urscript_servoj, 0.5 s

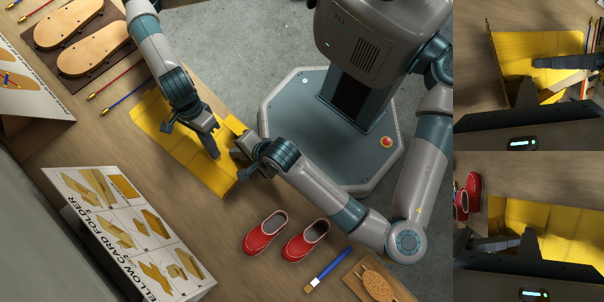R joints 76 45 -70 115 -85 77 -112, 549 -109 23, 2 47 -88, -1 -88 -47, 0. L joints 76 25 -74 115 85 -71 87, 508 -71 16, -1 -54 -84, -1 -84 54, 0. Torso joints 529. Base. Camera 935 269 1414, -28 -24 -93, -67 75 1
servoj([1.3317, 0.7900, -1.2232, 2.0078, -1.4816, 1.3361, -1.9537]) # right
rq_move(255) # right
servoj([1.3348, 0.4425, -1.2998, 2.0157, 1.4776, -1.2428, 1.5190]) # left
rq_move(255) # left
set_torso([0.529])
set_base([0.000, 0.000, 0.0000])

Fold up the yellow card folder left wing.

servoj([1.4412, 0.7549, -1.1712, 1.9398, -1.3691, 1.4383, -1.9454]) # right
servoj([1.3312, 0.4389, -1.3073, 2.0110, 1.4675, -1.2441, 1.5211]) # left
set_torso([0.528])
set_base([0.000, 0.000, -0.0002])
